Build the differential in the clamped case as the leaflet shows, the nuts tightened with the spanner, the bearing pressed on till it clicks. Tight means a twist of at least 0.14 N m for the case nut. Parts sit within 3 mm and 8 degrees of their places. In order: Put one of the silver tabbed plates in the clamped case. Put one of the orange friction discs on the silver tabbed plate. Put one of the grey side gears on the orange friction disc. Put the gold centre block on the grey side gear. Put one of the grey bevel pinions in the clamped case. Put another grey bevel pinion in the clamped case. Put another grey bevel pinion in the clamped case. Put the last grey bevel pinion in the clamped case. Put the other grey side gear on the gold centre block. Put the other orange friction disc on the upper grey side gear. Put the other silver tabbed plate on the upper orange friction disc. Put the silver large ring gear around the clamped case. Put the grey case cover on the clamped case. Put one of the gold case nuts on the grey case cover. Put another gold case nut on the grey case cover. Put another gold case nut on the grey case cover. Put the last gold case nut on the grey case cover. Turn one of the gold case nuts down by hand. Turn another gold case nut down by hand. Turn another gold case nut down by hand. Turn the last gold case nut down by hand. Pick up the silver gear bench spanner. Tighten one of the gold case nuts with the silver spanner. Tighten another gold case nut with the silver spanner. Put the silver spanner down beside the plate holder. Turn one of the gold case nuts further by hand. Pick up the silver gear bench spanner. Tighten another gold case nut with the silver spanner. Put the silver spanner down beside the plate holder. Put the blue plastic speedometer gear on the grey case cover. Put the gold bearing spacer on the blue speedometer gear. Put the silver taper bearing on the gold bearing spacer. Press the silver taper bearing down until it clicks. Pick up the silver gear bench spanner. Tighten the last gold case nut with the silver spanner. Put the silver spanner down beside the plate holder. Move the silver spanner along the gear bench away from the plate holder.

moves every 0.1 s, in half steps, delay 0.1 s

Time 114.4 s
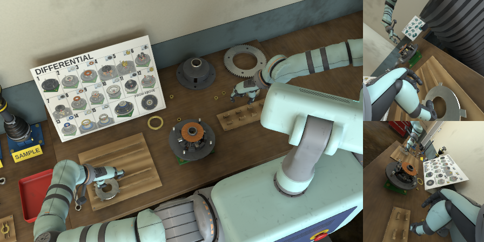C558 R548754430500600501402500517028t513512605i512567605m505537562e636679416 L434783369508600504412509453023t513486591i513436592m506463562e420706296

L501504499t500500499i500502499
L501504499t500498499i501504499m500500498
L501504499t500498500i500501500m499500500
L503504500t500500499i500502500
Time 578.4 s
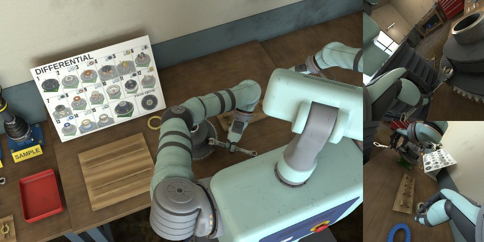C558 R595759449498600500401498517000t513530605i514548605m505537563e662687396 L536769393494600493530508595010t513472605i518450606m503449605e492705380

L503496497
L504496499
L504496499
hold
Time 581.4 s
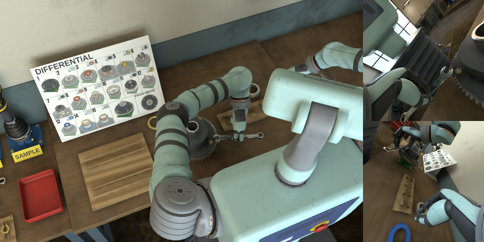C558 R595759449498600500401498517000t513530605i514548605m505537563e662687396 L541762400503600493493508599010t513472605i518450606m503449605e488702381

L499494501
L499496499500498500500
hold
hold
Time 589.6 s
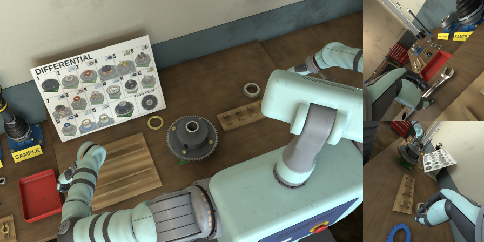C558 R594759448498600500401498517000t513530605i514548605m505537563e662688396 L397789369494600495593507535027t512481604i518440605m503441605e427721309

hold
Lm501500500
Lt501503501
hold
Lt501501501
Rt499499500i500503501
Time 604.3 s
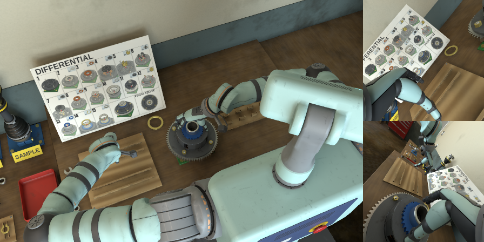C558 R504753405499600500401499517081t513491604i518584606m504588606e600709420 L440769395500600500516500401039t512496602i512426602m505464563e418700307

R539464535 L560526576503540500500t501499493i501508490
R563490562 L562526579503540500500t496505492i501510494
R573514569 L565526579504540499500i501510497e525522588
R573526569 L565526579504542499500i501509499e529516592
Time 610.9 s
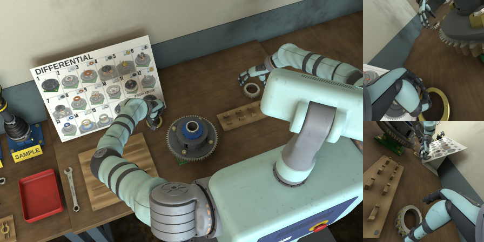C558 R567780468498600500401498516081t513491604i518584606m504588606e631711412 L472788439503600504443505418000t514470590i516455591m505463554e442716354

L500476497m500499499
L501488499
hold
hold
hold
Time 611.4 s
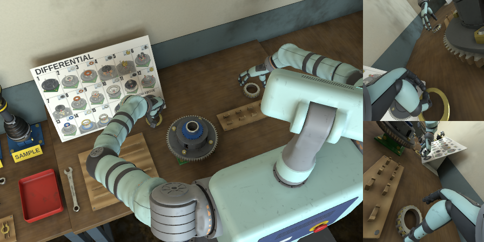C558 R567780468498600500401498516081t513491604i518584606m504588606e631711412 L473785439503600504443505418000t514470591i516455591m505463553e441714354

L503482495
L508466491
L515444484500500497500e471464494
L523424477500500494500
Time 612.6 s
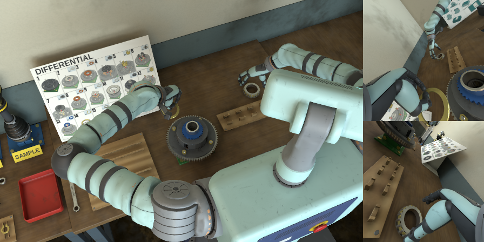C558 R567780468498600500401498516081t513491604i518584606m504588606e632711412 L493745421514599505444512418000t514470591i516455592m505463553e426693345

L569488439499502487500
L563504444501502489500
L540516461500502492500
L518522481
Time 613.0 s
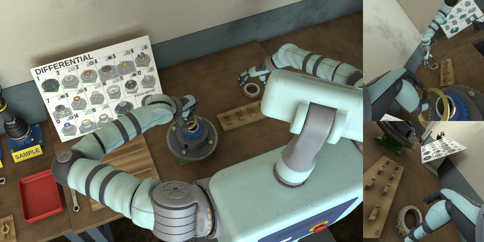C558 R567780468498600500401498516081t513491604i518584606m504588606e631711412 L506746410522597506444517419000t514470591i516455592m505463553e426699343

L505516493
hold
hold
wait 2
L503506497506500500500
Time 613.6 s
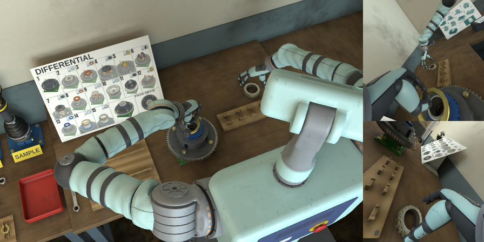C558 R567780468498600500401498516081t513491604i518584606m504588606e631711412 L506748410522597505444517419000t514470591i516455592m505463553e426701343

L506516500510498502500
L504516499508498503500
L501512499t502492495i501506497
L503506503
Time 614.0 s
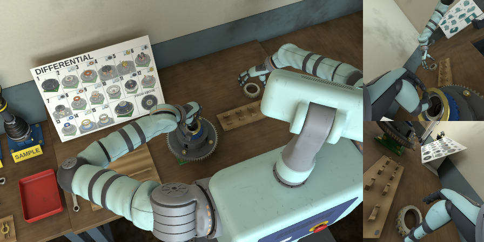C558 R567780468498600500401498516081t513491604i518584606m504588606e631711412 L507751410521597510444521419000t514470591i516455592m505463553e428705341

L504504504
L505502503499500501500
L504500502496500504500
L501500501494500505500
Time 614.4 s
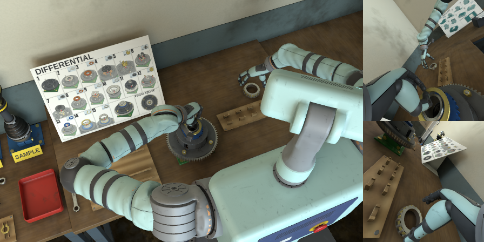C558 R567780468498600500401498516081t513491604i518584606m504588606e631711412 L508753411520597509444519419000t515470591i516455592m505463553e429706343

L500500500494500505500
L501500499493500504500
L501500499493500504500
L500500497491500505500
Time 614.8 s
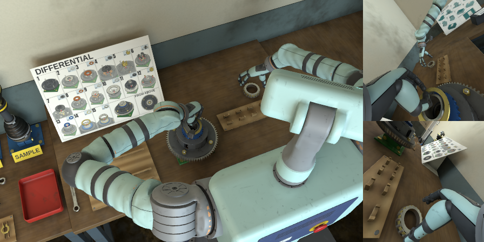C558 R567780468498600500401498516081t513491604i518584606m504588606e631711412 L508753412517598504444513418000t515470591i516455592m505463553e430704346

L501500499493500507500
L500500500494500505500
L500500500496500504500
L500498497497500503500
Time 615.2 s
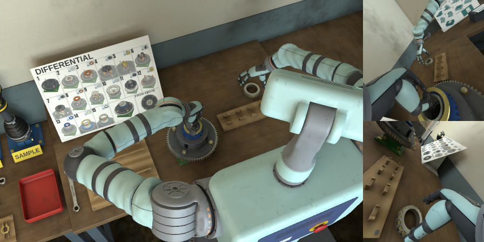C558 R567780468498600500401498516081t513491604i518584606m504588606e631711412 L508754412513599499443507418000t515470590i516455592m505463553e431702349

hold
hold
hold
L499498499
L497498500
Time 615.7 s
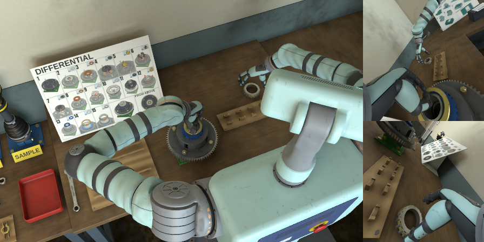C558 R567780468498600500401498516081t513491604i518584606m504588606e631711412 L508754412512599498443505418000t515470590i516455592m505463553e431702349

hold
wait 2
Lt500496498i500503499
Lt499500500i500501500
Lt500501500i500499500
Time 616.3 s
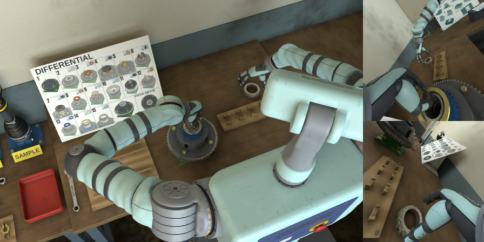C558 R567780468498600500401498516081t513491604i518584606m504588606e631711412 L508754412512599498443505418000t515470591i516455592m505463553e431702349

Lt500502500i500498500
Lt501502500i500497500
Lt500505500i499492500m500501503
Lt499510500i498488500m500500505
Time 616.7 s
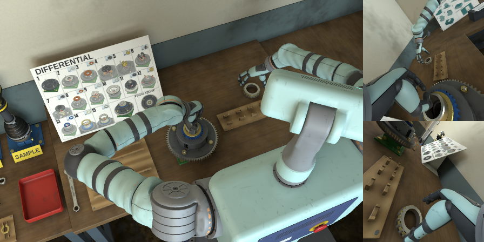C558 R567780468498600500401498516081t513491604i518584606m504588606e631711412 L508754412512599498443505418002t515473591i516453592m505463553e431702349

Lt498514501i498484500m500500505
Lt498514501i498484499m500500505
Lt498509500m500500504
Li499495500m500500503
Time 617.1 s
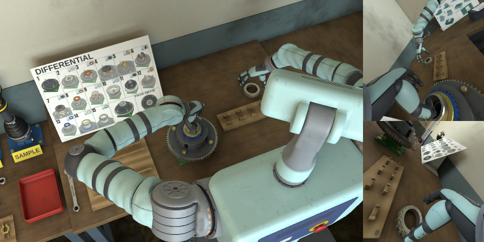C558 R567780468498600500401498516081t513491604i518584606m504588606e631711412 L508754412512599498443505418026t513487592i513435591m505463560e431702349

hold
L501498499t501500499m500500501
L503498500
L503496503
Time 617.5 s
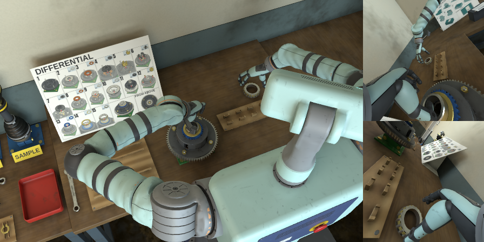C558 R567780468498600500401498516081t513491604i518584606m504588606e631711412 L508755412512599498443505418029t513490591i513432592m505463562e431702350

L503496503
hold
L503498500
L503496503
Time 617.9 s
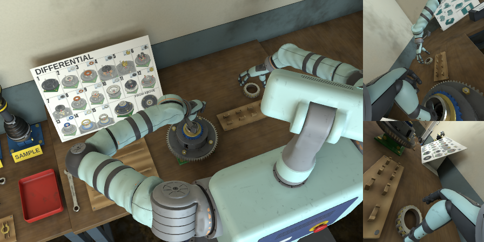C558 R567780468498600500401498516081t513491604i518584606m504588606e631711412 L509754413512599498443505418029t513489591i513432592m505463562e432702351

L503496503
L503496503
L503498503
L504498502
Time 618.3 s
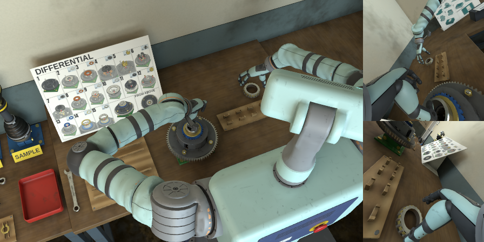C558 R567780468498600500401498516081t513491604i518584606m504588606e631711412 L509754414512599498443505418029t513489591i513432592m505463562e432702352

L504496502
hold
L500496500
hold
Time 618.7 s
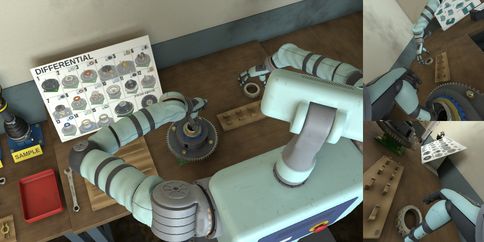C558 R567780468498600500401498516081t513491604i518584606m504588606e631711412 L510754415512599498443505418029t513489591i513432592m505463562e433702352

L500498497
L500498497
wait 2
L501490499t500505504i500495504
L503484500t499510509i500493508
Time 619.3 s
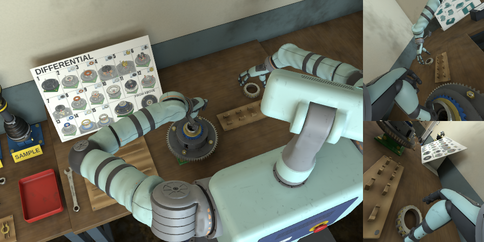C558 R567780468498600500401498516081t513491604i518584606m504588606e631711412 L510754415512599498443505418031t513490591i513430593m505463562e433702353

L501486501i500492508
L500490500
hold
L500494497
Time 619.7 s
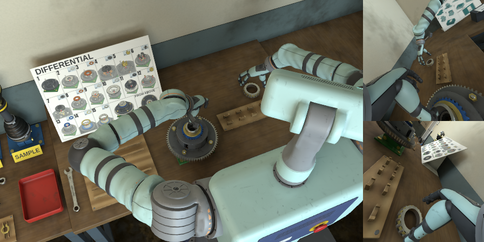C558 R567780468498600500401498516081t513491604i518584606m504588606e631711412 L511752416512599498443505418044t512499599i513422601m505463562e433701353

L500496497
hold
L500496497
L500490497
L499484499
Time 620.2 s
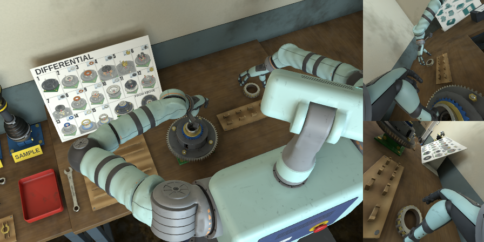C558 R567780468498600500401498516081t513491604i518584606m504588606e631711412 L511751416512599498443505418044t513499600i513422601m505463562e433700353

L499480499
L500480497
hold
hold
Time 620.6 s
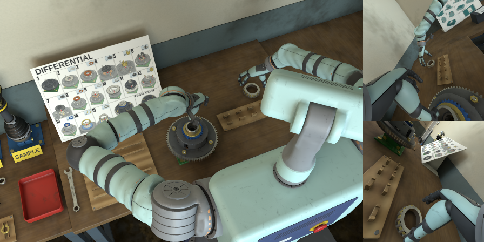C558 R567780468498600500401498516081t513491604i518584606m504588606e631711412 L511748416512599498443505418044t513499600i513422601m505463562e433698354

hold
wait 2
R500508497 L486496491500498500500
R502520496 L467496481501494501500
R502526496 L441496470500490503500
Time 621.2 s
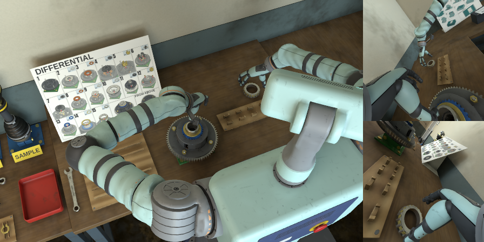C558 R567782468498600500401498516081t513491604i518584606m504588606e631713411 L509748415512599498444505417044t513499600i513422601m505463562e430697351

R500526497 L417496459500486503500
R500522497 L405498454501482504500
R500516497 L403498452500482506500
R500508497 L403498452500484506500
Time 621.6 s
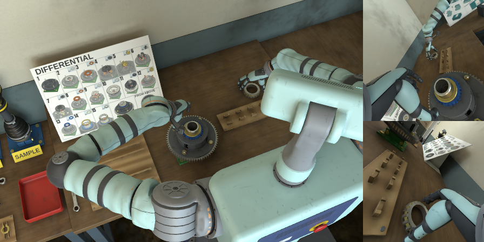C558 R567788468498600500401498516081t513491604i518584606m504588606e628716411 L490748406509600500454504411044t513499600i513422601m505463562e420692334

L405500454500484506500
L405500454497482505500
L405500454497482505500
L405500454500482506500
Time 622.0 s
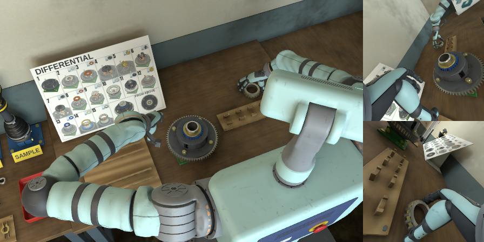C558 R567789468498600500401498516081t513491604i518584606m504588606e628717411 L469748396505600500466502406044t513499600i513422601m505463562e415683315

L402500454500482506500
L406500455498484507500
L414500458498484504500
L434498468498488504500
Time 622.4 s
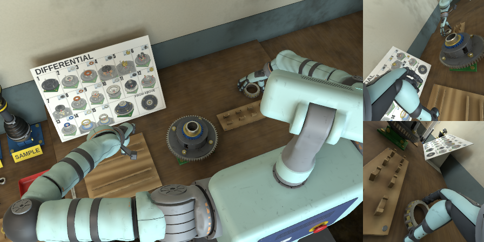C558 R567789468498600500401498516081t513491604i518584606m504588606e628717411 L448749387502600500478501402044t513499600i513422601m505463562e415673301

L459498478500492503500
L481498490
hold
hold
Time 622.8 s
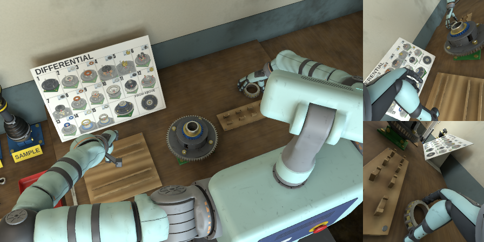C558 R567789468498600500401498516081t513491604i518584606m504588606e628717411 L440749383500600500483500401044t512499600i513422601m505463562e416670298

hold
hold
hold
R503498497 L503496497
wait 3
Rt500505501i500498500m500495500
Rt500511501i500493500m500490500
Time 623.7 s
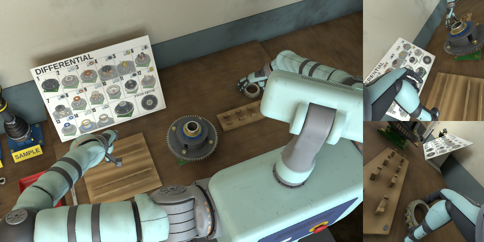C558 R567789468498600500401498516081t513491604i518584606m504588606e628717411 L440749383500600500483500401044t512499600i513422601m505463562e416670298

Rt500512500i500493499m500489499
Rt500504500m500496500
Rt500497500i500508499m500496500
Rt500508501i500499501m500498500
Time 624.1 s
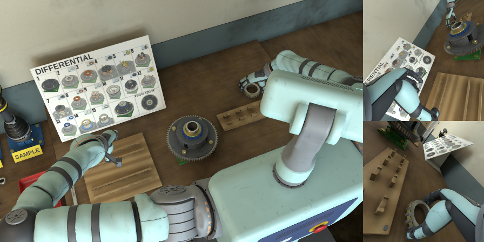C558 R567789468498600500401498516067t513499604i518578605m504579605e628717411 L440749383500600500483500401044t512499600i513422601m505463562e416670298

R501496499t500518501i499491501m500495500
Rt501525499i499484500m500493499
Rt501522499m500491499
L501498499
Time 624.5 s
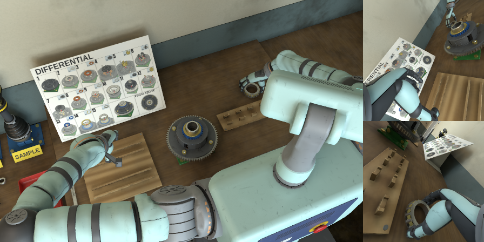C558 R567789468498600500401498516063t513502605i518578606m504578605e628716411 L440749383500600500483500401044t512499600i513422601m505463562e416670298

Ri500488501
hold
Rt500521499
R501490499
R500480497
R491468490
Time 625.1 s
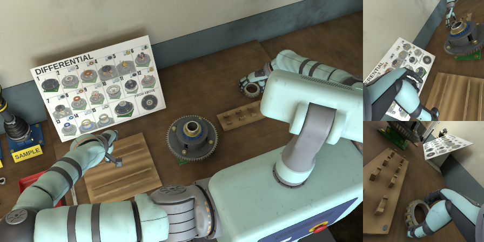C558 R567787468498600500401498517063t513502605i518578606m504578605e629716411 L440749383500600500483500401044t512499600i513422601m505463562e416670298

R477460475
R461452460e521468508
R446446446e516462512
R438444437
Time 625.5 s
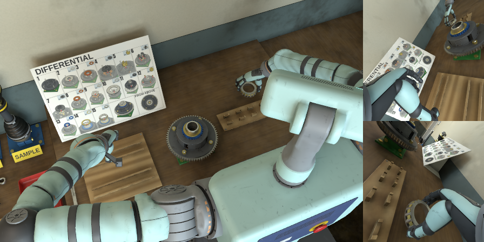C558 R559778460499600501401499517063t513502605i518578606m504578605e633709412 L440749383500600500483500401044t512499600i513422601m505463562e416670298

R436446434
R436448434
R436450434
R434450435
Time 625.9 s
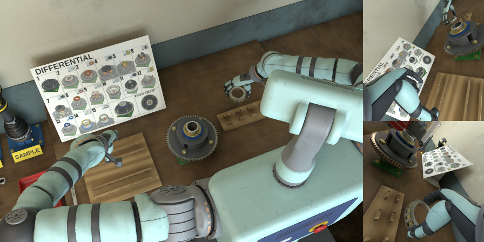C558 R545768446499600501401499517063t513502605i518578606m504578605e633703415 L440749383500600500483500401044t512499600i513422601m505463562e416670298

R434448435
R436448434
R436450434
R436450434
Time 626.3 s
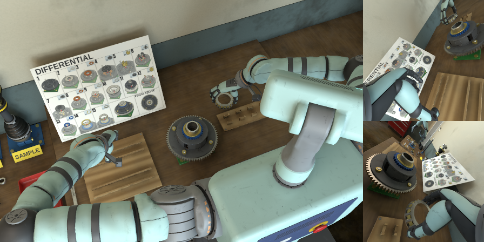C558 R530757432499600501401499516063t513502605i518578606m504578605e625701419 L440749383500600500483500401044t512499600i513422601m505463562e416670298

R437450436
R436454434
R434462433
R433474431
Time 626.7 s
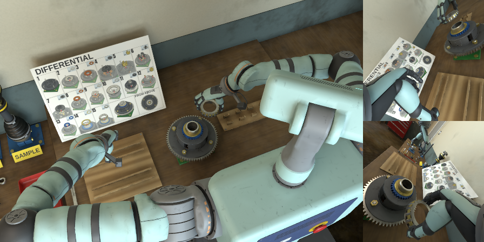C558 R516748418499600500401499517063t513502605i518578606m504578605e612701422 L440749383500600500483500401044t512499600i513422601m505463562e416670298

R434486430
R446494443499500501500
R467502463
R485504481
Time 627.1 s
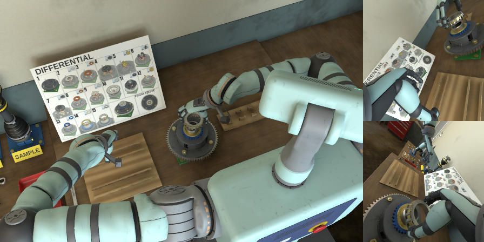C558 R503748406499600500401499517063t513502605i518578606m504578605e599703422 L439749383500600500483500401044t512499600i513422601m505463562e416670298

R498500491
hold
hold
hold
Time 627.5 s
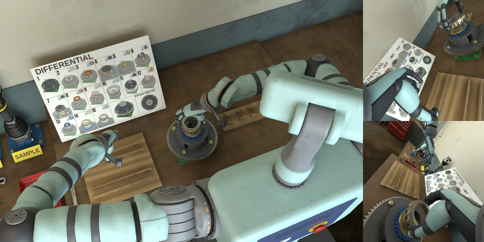C558 R503748405498600500401498517063t513502605i518578606m504578605e598704422 L440749383500600500483500401044t512499600i513422601m505463562e416671298

hold
R507502499503500500500
R511508498506500500500
R510510499506500500500
R506510500
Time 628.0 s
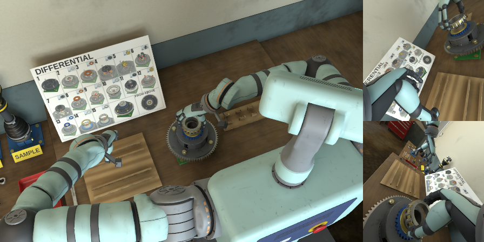C558 R504750405498600502401498517063t513502605i518578606m504578605e599705421 L440749383500600500483500401044t512499600i513422601m505463562e416670298

R503508497
R503508497
R501510499
R501512499
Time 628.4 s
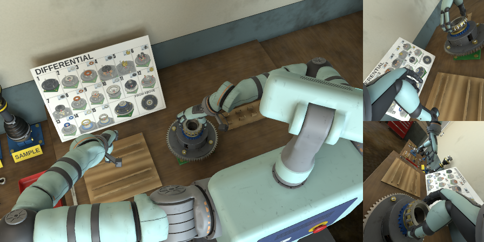C558 R504753405498600503401498517063t513502605i518578606m504578605e599707421 L440749383500600500483500401044t512499600i513422601m505463562e416671298

R503506497
hold
hold
R503498500t500515500i499491501m500493500
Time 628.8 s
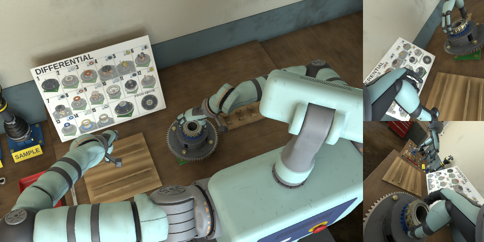C558 R504755405498600503401498517063t513502605i518578606m504578605e599708420 L440749383500600500483500401044t512499600i513422601m505463562e416671298

Rt500505500i500497500m500498500
R503496497t500499500i500501500m500501500
Rt500499500i500501500m500501500
Rt500499500i500502500m500502500
Rt500498500i500502500m500502500
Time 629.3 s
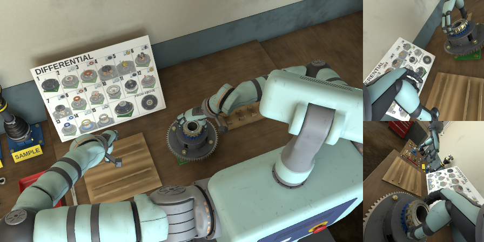C558 R504755405498600503401498517071t512498605i518582606m503581605e599708420 L440749383500600500483500401044t512499600i513422601m505463562e416671298

Rt500497500i500503500m500503500
Rt500497500i500501500m500504500
Rt500497500i500501500
Ri500501500
Rt500498500
hold
Ri500501500
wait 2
R503488500
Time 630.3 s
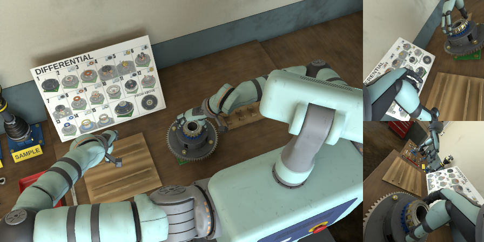C558 R504755405498600503401498517078t512494605i518585606m503584605e599708420 L440749383500600500483500401044t512499600i513422601m505463562e416671298

R503480500
R501478499
R503478497
hold
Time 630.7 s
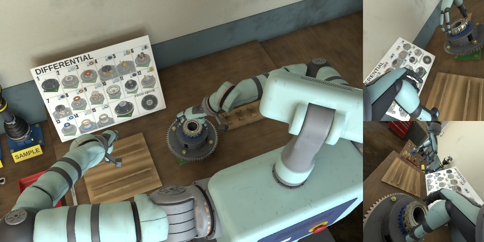C558 R504751405498600503401498516078t512494605i518585606m503584605e599706421 L440749383500600500483500401044t513499600i513422601m505463562e416671298

R503494500
hold
hold
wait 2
R501496499497500500500t500505500i500497500m500494500
